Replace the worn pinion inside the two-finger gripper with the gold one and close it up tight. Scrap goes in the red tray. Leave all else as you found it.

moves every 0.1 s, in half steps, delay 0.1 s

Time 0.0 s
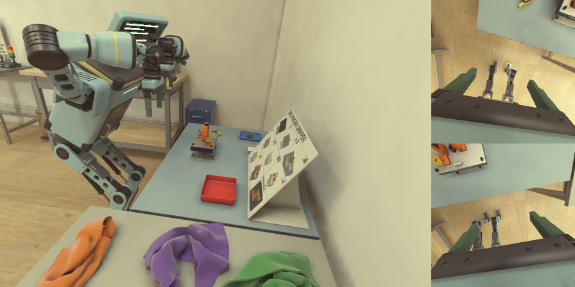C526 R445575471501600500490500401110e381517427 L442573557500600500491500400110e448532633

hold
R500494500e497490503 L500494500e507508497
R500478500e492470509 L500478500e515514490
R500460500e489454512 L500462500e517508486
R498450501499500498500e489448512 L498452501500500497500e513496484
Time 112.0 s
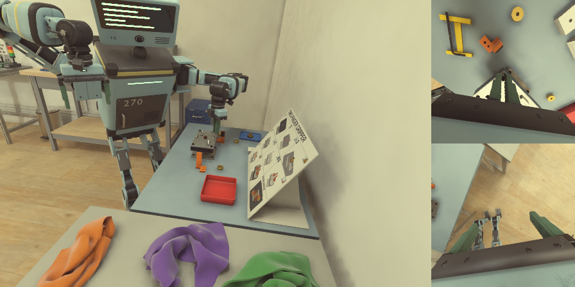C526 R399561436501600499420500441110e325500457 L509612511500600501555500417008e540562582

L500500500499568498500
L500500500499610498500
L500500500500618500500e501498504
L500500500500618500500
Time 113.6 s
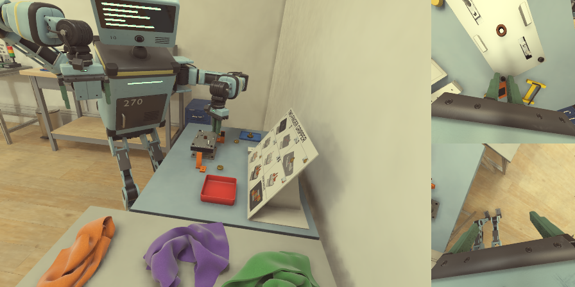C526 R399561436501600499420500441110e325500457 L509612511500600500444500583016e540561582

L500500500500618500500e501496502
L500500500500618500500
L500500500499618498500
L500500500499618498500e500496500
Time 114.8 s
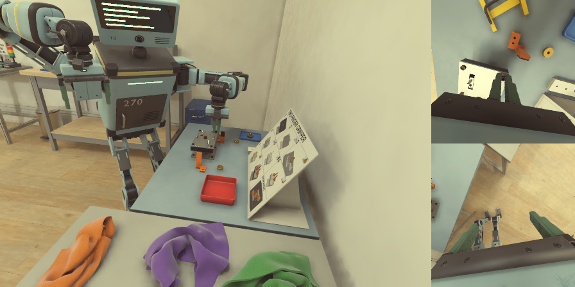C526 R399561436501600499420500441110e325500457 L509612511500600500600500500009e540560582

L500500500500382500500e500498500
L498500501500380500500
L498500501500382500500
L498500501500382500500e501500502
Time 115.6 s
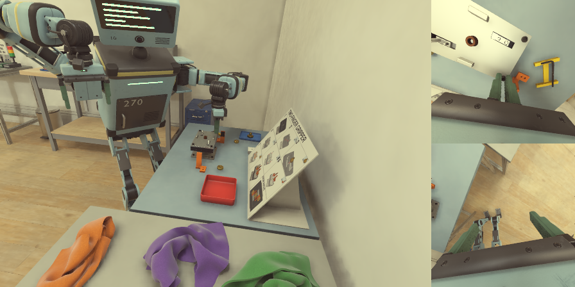C526 R399561436500600499420500440110e325500457 L509612511501600500491500600009e540561582

L499500498498382501500
L499500498498382501500
L499500498498384501500e500498500
L499500498498382501500
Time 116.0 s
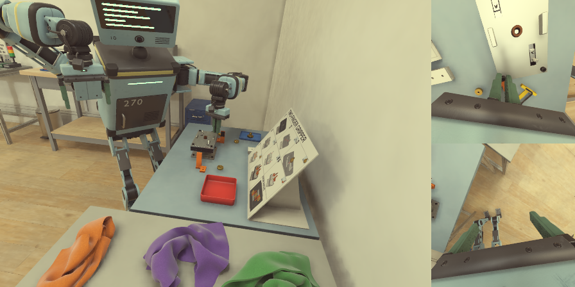C526 R399561436501600499420500441110e325500457 L509612511500600500417500556009e540561582

L499500498498382501500
L499500498500382500500e499500496
L500500497500384500500
L500500497498382501500
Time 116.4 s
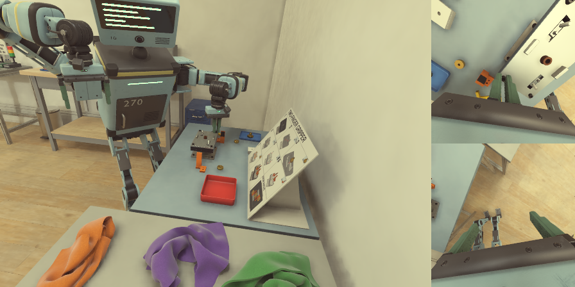C526 R399561436501600499420500441110e325500457 L509612511500600501408501462009e540561582

L500500497498380501500e501500504
L500500497500380500500
L502502499500382500500
L502502499500382500500e501502504
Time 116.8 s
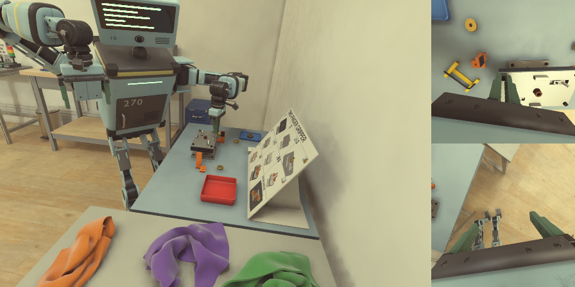C526 R399561436501600499420500441110e325500457 L509612511500600500461500408009e540561582

L502500499499384498500
L500500500500384500500
L500500500500390500500e500498500
L500494500500430500500
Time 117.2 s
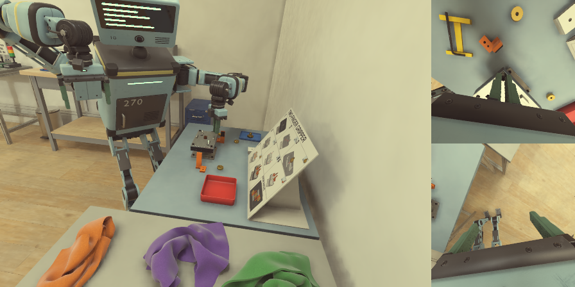C526 R399561436501600499420500441110e325500457 L509612511500600500556500417009e540562582

L500490500500476500500
hold
hold
hold
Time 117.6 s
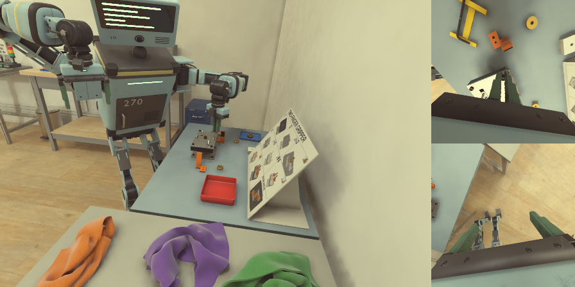C526 R399561436501600499420500441110e325500457 L509611511500600500571500430009e540561582

L503474500500522500500
L509452498500546500500
L526462494500564500500
L544486491500578500500
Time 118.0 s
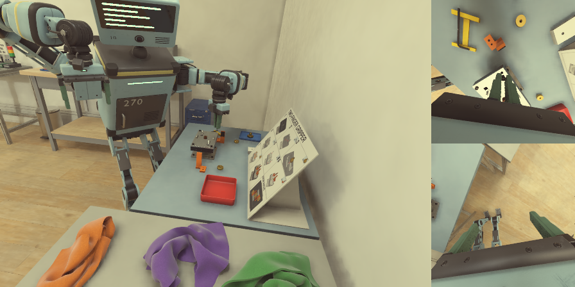C526 R399561436501600499420500441110e325500457 L510604511500600500554500416009e540559582

L561510487500582500500
L573528485500582500500e500504510
L579536483499582498500
L579536483499584498500
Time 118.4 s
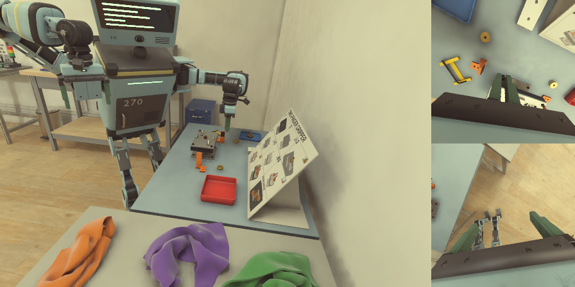C526 R399561436501600499420500441110e325500457 L524607508499600500496500400009e540560583

L579538483499584498500
L579536483499584498500
L579536483499584498500
L579536483500584500500e499502480
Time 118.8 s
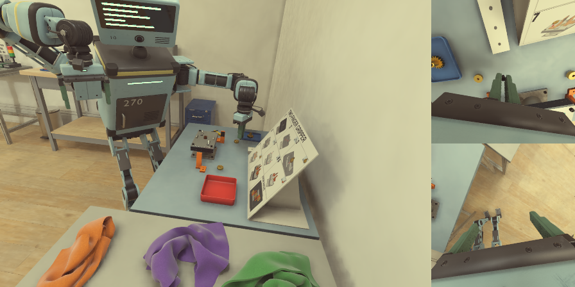C526 R399561436501600499420500441110e325500457 L542615504499600500438500422009e540562582

L570532485499576498500e500500474
L556524486499560498500
L532516492499538498500
L513506497
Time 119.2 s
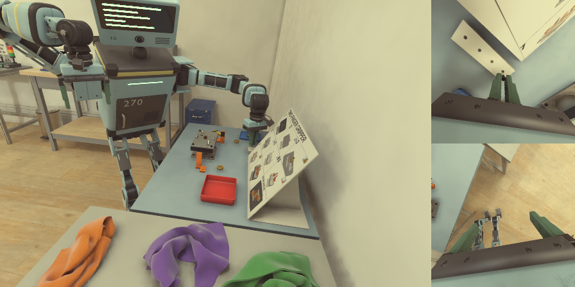C526 R399561436501600499420500441110e325500457 L555622501499600500408499462009e540564578

hold
hold
L496512498
L493524498
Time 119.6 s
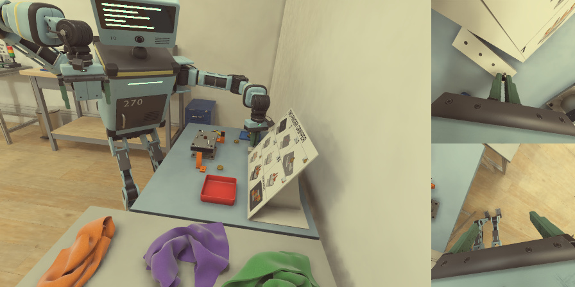C526 R399561436501600499420500441110e325500457 L556622501500600500406500465009e540564577

L493526498
L497520500
L500512500
hold
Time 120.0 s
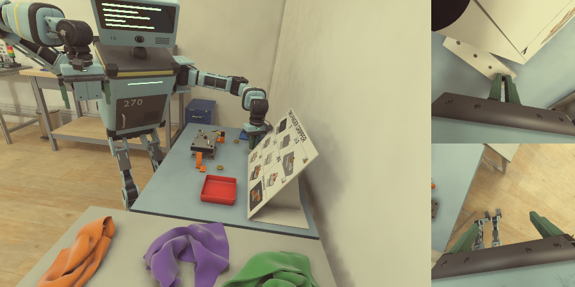C526 R399561436501600499420500441110e325500457 L555627501500600500406500465009e540566577

L500504500
hold
L500504500502500499510
L500504500500500500508
hold
L500500500500500500500
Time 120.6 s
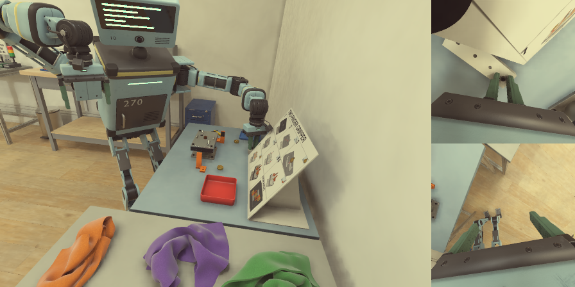C526 R399561436501600499420500441110e325500457 L555628501500600500406500465017e539566577

L500494500500502500500
L500472500500514500500
L498446501500530500500
L491428502500554500500
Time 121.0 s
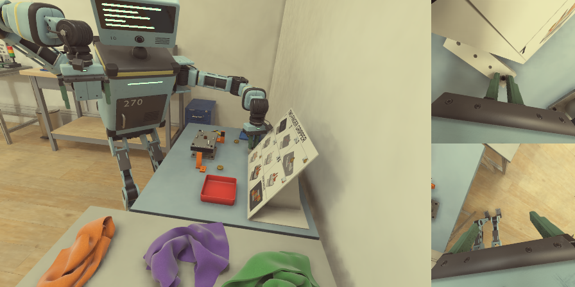C526 R399561436500600499420500441110e325500457 L555625501500600500405500469017e540565577

L481424502500576500500
L468434505502584499500e502468509
L453448509502586499503
L436464513500586500500
